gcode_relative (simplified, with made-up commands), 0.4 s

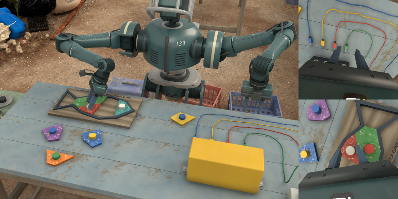R 381 -312 61, 26 -38 -89, -83 -55 -1, 44. L 378 410 166, 0 0 -100, 0 100 0, 44. Base. Camera 1480 287 980, -77 -22 -59, -27 96 -1

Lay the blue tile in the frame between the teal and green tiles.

T1 G91 G1 X76.1 Y37.9 Z10.4 A10.8 B7.5 C18.1 S44.2
